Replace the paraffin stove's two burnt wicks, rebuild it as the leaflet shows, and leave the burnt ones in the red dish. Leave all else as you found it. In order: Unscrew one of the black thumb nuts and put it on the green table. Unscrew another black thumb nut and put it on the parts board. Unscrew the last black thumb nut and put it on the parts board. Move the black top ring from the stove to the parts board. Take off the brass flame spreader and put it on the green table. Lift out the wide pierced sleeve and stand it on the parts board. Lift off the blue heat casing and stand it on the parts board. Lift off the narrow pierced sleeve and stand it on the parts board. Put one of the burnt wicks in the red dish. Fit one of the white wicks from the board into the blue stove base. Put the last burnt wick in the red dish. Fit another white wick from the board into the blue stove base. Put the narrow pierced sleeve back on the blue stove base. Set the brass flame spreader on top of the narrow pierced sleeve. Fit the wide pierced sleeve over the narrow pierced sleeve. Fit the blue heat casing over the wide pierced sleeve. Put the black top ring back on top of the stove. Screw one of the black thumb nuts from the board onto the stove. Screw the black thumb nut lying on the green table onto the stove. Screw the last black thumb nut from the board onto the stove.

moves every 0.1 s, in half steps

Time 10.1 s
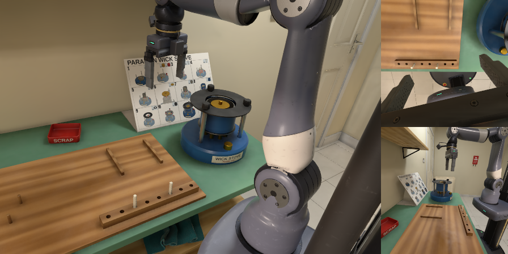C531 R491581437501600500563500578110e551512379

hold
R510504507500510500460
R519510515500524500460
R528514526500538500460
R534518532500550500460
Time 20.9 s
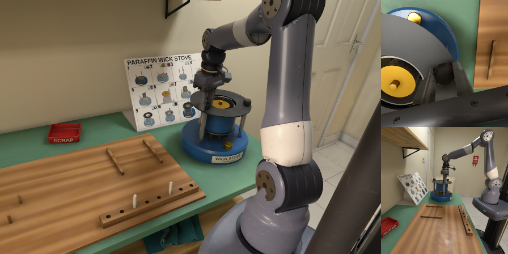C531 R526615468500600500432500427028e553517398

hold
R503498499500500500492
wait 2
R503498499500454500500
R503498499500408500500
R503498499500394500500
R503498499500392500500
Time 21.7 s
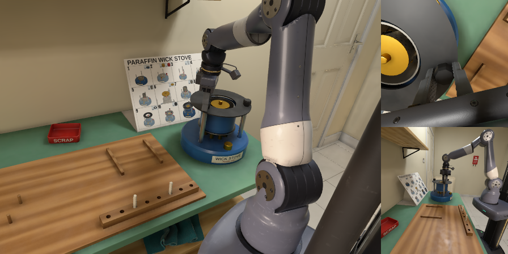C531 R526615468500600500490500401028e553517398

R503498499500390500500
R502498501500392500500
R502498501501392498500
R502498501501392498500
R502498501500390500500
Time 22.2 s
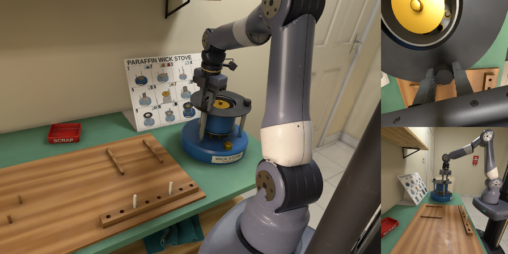C531 R526615468500600500580500440028e553517398

R502498501500390500500
R502498501500392500500
R502498501500392500500
R502498501502392501500
R502498501502390501500
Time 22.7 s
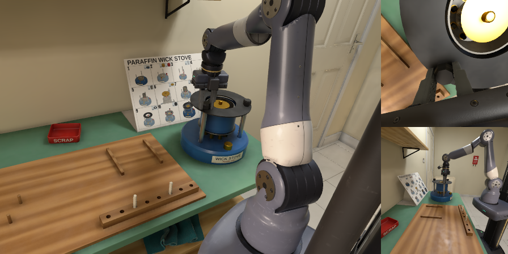C531 R526615468500600500593500537028e553517398

R502498501500392500500
R502498501500392500500
R502498501502394501500
R502498501502394501500
R500498500501392498500
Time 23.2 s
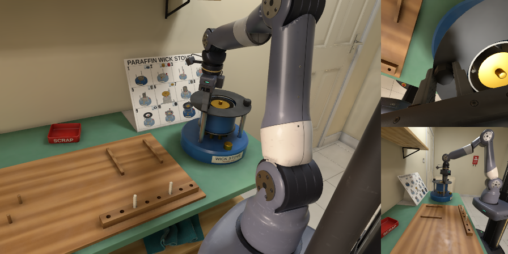C531 R526615468500600500517500599028e553517398

R500498500501392498500
R500498500502392501500
R500498500502394501500
R500498500502392501500
R500498500502392501500
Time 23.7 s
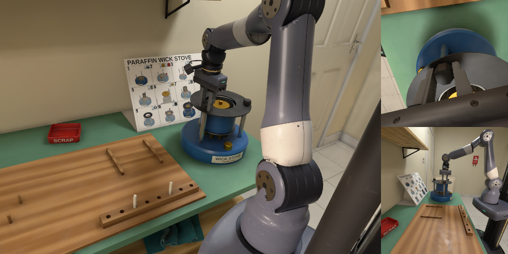C531 R526615468500600499424501565028e553517398

R500498500502392501500
R500498500502398501500
R500498500502420501500
R500498500502446501512
R500498500502474501500
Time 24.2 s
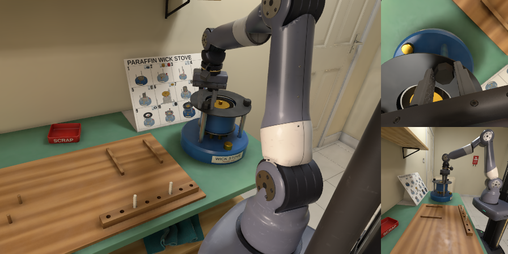C531 R526615469500600500400500497038e553517398

R501500498
hold
hold
R503498499500500500500
hold
R500500500
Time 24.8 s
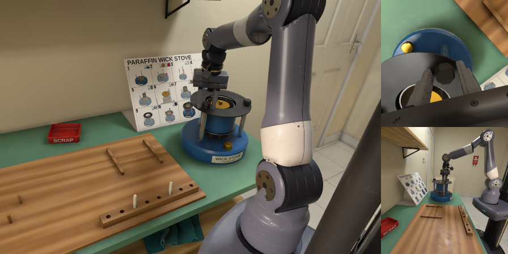C531 R526615468500600500400500496040e553517398

hold
R500500500500508500500
R501498498500546500500
R501498498499586502500
R501500498499604502500
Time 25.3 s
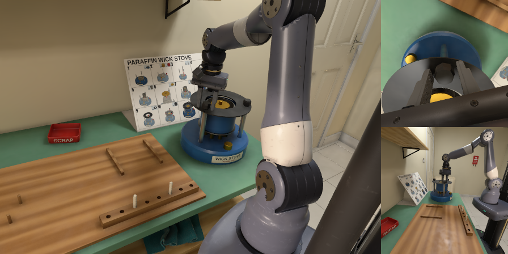C531 R526615468500600500408500539040e553517398

R501500498500608500500
R500500500500608500500
R500498500500606500500
R500498500500608500500
R501500498499606502500
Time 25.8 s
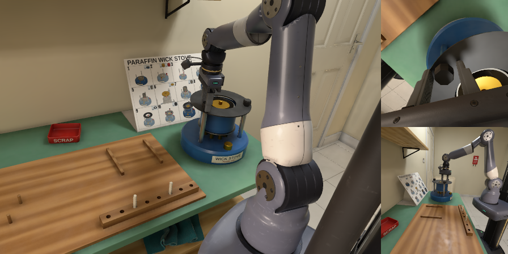C531 R526615468500600500485500599040e553517398

R501500498499606502500
R503500499498608499500
R500498500500606500500
R500498500500608500500
R501498498499608502500
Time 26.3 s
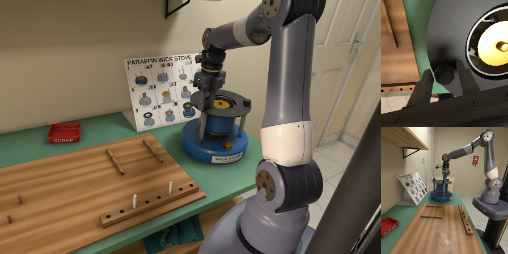C531 R526615468500600500577500564040e553517398

R501500498499608502500
R501500498500606500500
R500500500500606500500
R500500500500606500500
R501498498500606500500
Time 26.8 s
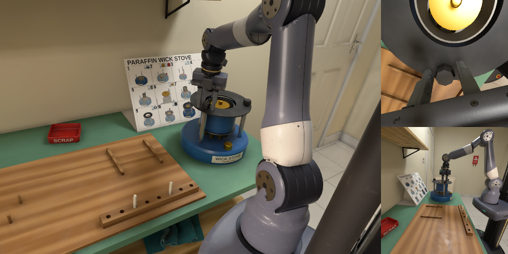C531 R526615468500600500594500467040e553517398

R501498498499606502500
R500500500499606502500
R502500501500606500500
R501500498500608500500
R501498498500608500500
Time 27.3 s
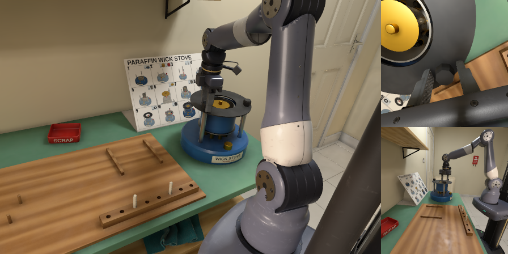C531 R526615468500600500521500402040e553517398

R500498500500608500500
R500500500500606500500
R501500498500602500500
R501498498500580500500
R501498498500554500500
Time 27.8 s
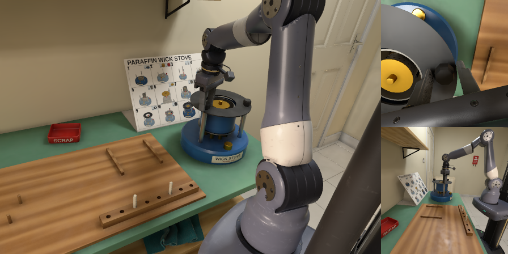C531 R526615468500600500438500422040e553517398

R500500500500528500500
hold
hold
R501498498500500500481
hold
hold
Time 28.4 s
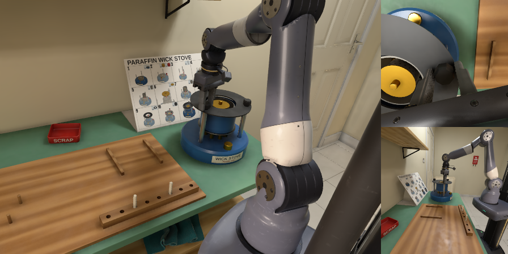C531 R526615468500600500432500427030e553517398

hold
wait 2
R502500501500498500492
R502500501500492500500
R502500501502454501500
R503500499502414501500
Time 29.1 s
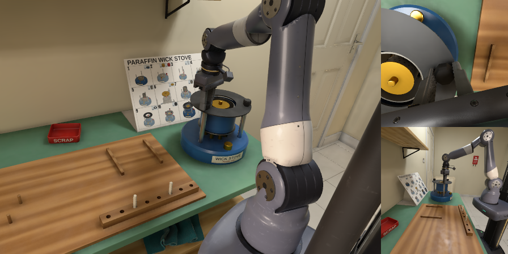C531 R526615468500600500444500417028e553517398

R503500499500396500500
R503500499500394500500
R503500499500392500500
R502500501500392500500
R502500501500392500500
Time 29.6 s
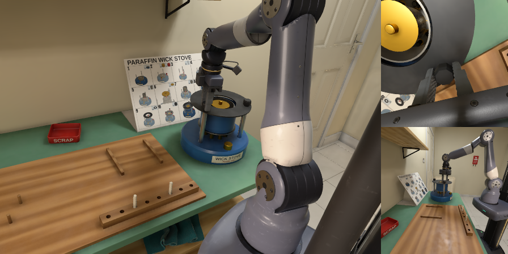C531 R526615468500600500540500408028e553517398

R502500501500392500500
R502500501502392501500
R502500501502392501500
R502500501503394499500
R502500501502392501500
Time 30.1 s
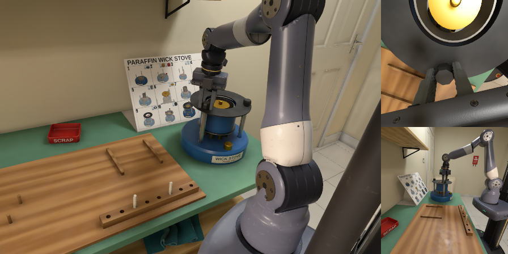C531 R526615468500600500599500487028e553517398

R502500501500392500500
R502500501500394500500
R502500501500392500500
R502500501500392500500
R502500501502394501500
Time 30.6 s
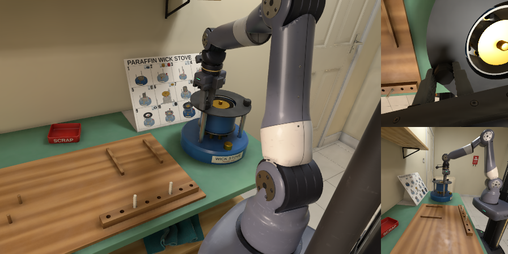C531 R526615468500600499563500578028e553517398

R502500501502392501500
R502500501501392498500
R502500501501392498500
R502500501502392501500
R502500501502394501500
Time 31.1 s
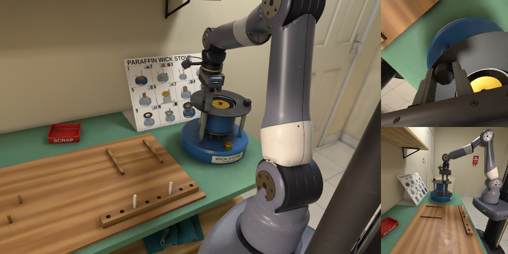C531 R526615468500600500465500594028e553517398

R502500501503394499500
R502500501503392499500
R500500500502394501500
R500500500502396501500
R500500500502418501500
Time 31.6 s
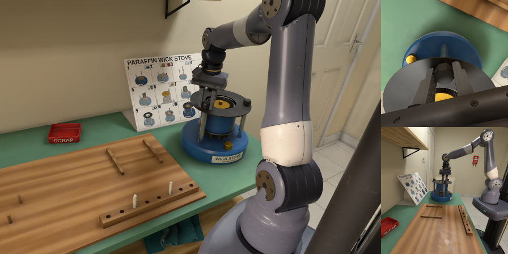C531 R526615468500600500402500521028e553517398

R502500501500446500512
R502500501500472500500
hold
hold
hold
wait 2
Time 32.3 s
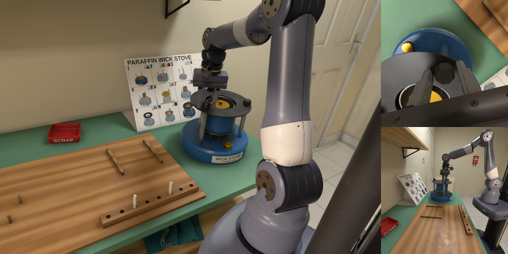C531 R526615469500600500400500496040e553517398

R501498498
hold
hold
R501500498
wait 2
R501498498500544500500
R501498498500590500500
R501500498500608500500
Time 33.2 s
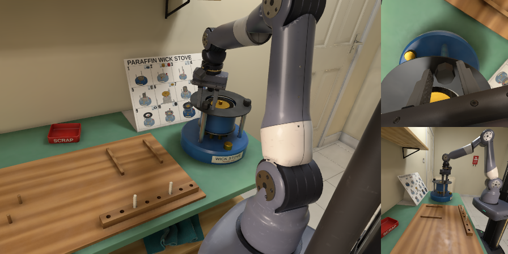C531 R526614468500600500404500529040e553517398

R500500500500606500500
R500500500500606500500
R501500498500606500500
R501498498500608500500
R500498500500606500500
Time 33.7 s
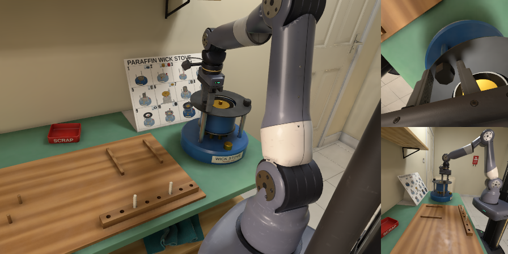C531 R526614468500600500476500597040e553517398

R500500500500606500500
R501500498500606500500
R501498498500608500500
R501498498499608502500
R500500500499608502500
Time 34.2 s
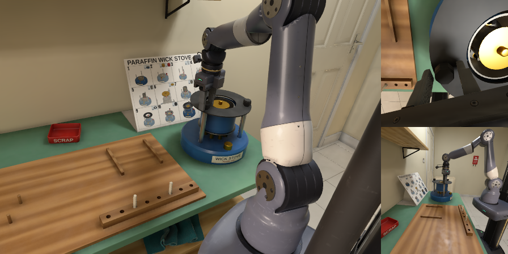C531 R526614468500600500570500572040e553517398

R502500501500608500500
R500500500500606500500
R501498498500606500500
R501498498500608500500
R501500498500608500500
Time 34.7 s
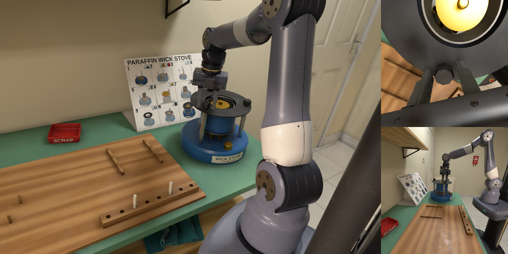C531 R526614468500600500597500477040e553517398

R500500500500608500500
R500500500500606500500
R501500498500608500500
R501498498500608500500
R500498500502606501500
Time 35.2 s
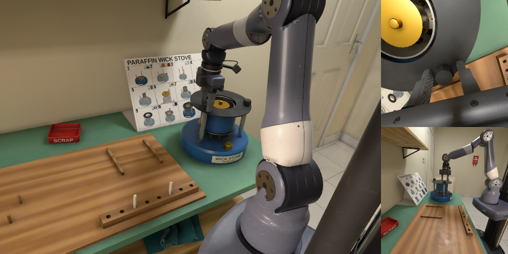C531 R526615468500600499531499405040e553517398

R500500500502608501500
R501500498499608502500
R501498498499604502500
R502498501500580500500
R502500501500552500500
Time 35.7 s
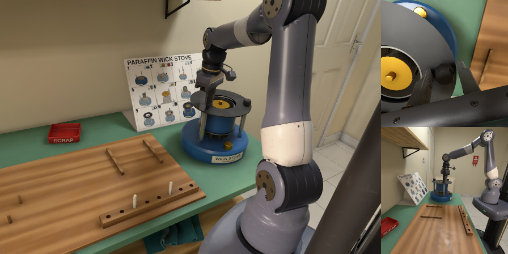C531 R526614468500600500442500419040e553517398

R501500498500526500500
hold
hold
R500500500500500500481
hold
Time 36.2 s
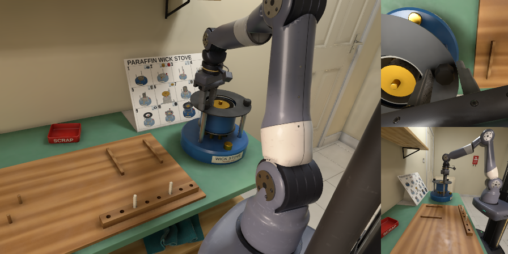C531 R526615468500600500432500426035e553517398

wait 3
R503498499500500500491
hold
hold
R501498498500456500500
R501498498500412500500
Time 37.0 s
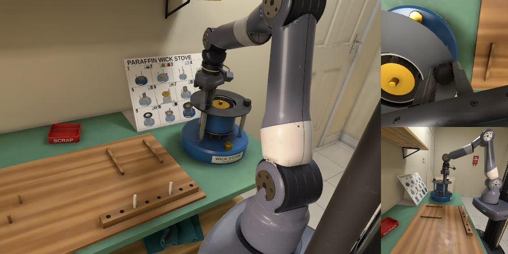C531 R526615468500600500443500418029e553517398

R501498498500398500500
R501498498500396500500
R501498498501396498500
R501498498501396498500
R501498498500396500500
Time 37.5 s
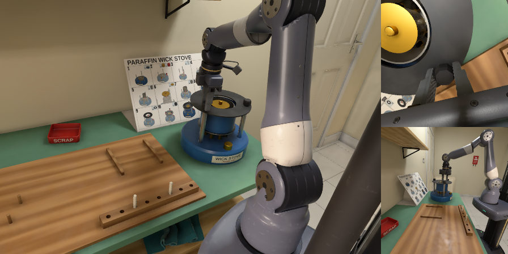C531 R526615468500600500537500407029e553517398

R501498498500398500500
R501498498500398500500
R501498498500396500500
R501498498500396500500
R501498498500396500500
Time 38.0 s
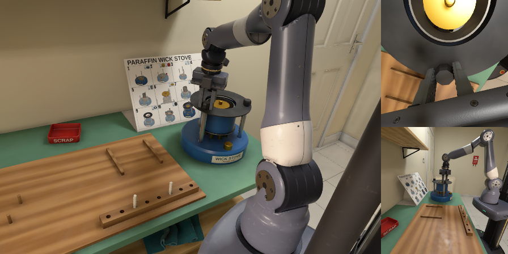C531 R526614468500600500598500479029e553517398

R501498498500396500500
R501498498500396500500
R501498498500396500500
R503498499500398500500
R503498499500398500500
